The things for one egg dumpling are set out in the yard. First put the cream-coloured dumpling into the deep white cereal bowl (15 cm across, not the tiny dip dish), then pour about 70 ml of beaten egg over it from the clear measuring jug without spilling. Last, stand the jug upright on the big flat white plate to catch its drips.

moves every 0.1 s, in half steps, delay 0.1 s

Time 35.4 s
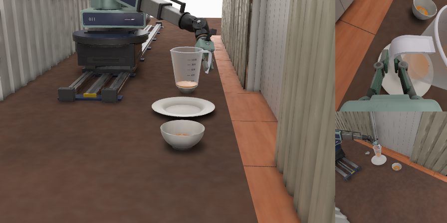C519 R544593659509561422407476471010e521551720

hold
hold
hold
hold
hold
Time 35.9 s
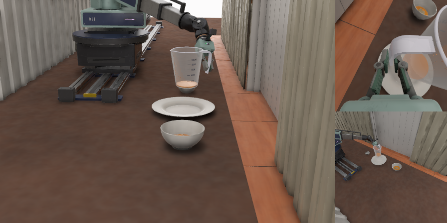C519 R544593659509561422407476471010e521551720

R500504500
R497522498
R494544494
R489564491497502501500
R489576491
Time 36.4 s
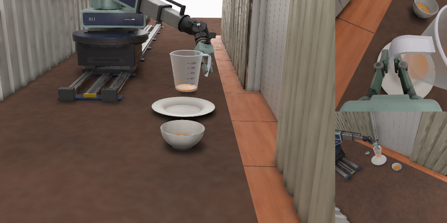C519 R543599658508561421407476471010e521557719

R487578490500504500500
R489578491
R492568493
R496558495
R498540499
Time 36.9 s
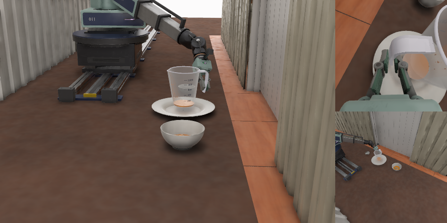C519 R541616656507561421407476473010e520572717

R498526499
hold
hold
hold
hold
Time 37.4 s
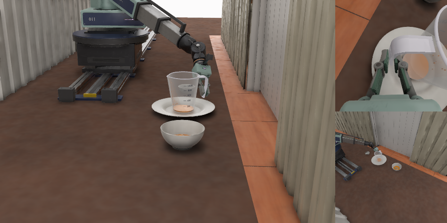C519 R541619656507561421407476473010e520575717

R500500500499500502523
hold
hold
hold
hold
